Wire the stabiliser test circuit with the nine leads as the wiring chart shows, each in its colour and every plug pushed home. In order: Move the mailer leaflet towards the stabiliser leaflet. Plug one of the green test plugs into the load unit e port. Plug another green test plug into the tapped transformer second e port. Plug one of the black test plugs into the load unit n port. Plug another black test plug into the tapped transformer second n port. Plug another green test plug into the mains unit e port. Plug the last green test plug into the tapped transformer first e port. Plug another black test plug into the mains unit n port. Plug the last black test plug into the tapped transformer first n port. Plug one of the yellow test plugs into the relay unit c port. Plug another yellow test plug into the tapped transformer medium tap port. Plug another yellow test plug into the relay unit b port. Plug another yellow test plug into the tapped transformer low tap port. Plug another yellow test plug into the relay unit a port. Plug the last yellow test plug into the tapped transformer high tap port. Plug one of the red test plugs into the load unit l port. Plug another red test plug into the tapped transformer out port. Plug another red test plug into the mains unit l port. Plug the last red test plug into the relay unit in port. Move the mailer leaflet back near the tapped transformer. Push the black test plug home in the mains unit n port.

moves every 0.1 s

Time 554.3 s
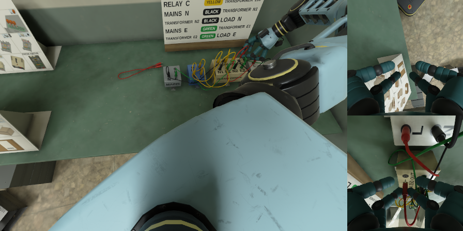C568 R588620379450587497511503401033t519476609i519524609m481511629r481489630e597537314 L371565257500600500488500401032t519524609i519476609m481483631r481517631e385538187 E460568

hold
hold
R500501499
R500502499
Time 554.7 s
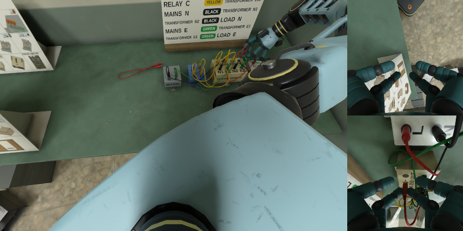C568 R588620379450586497511503401033t519476609i519524609m481511629r481489630e597537314 L371565257500600500488500401032t519524609i519476609m481483631r481517631e385538187 E460568

R500503498
R500504498
R500505498
R500506499
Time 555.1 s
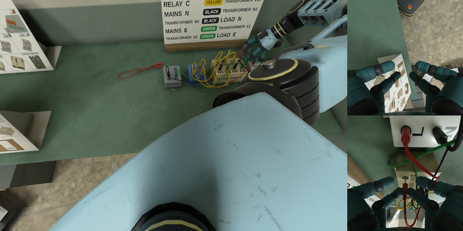C568 R588621379450586497511503401033t519476609i519524609m481511629r481489630e597538315 L371565257500600500488500401032t519524609i519476609m481483631r481517631e385538187 E460568

R500505499
R500505499
hold
hold
